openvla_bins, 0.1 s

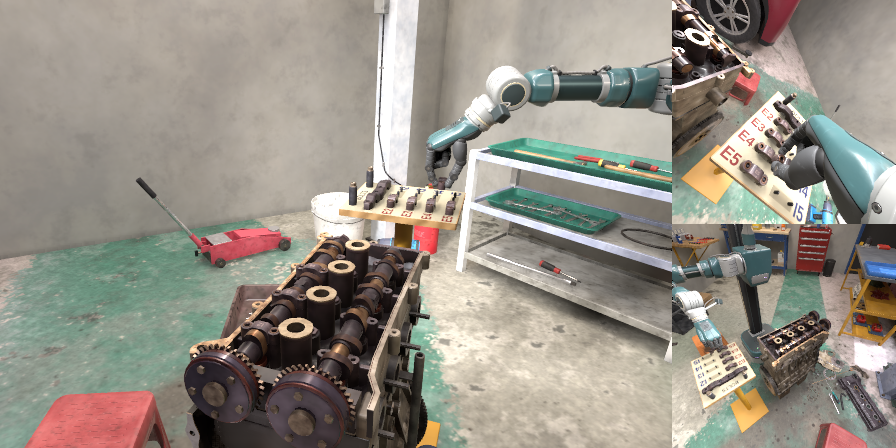R 225 -91 998, 0 89 45, -98 -10 18, 4, tips 18 34 124, 16 59 125, 7 45 62, -10 43 56, -22 42 51. Base. Camera 1102, 1 -93 -37

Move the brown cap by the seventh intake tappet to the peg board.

136 128 137 128 134 130 0 127 128 128 128 128 128 128 128 128 128 128 128 128 128 128 128 128 128
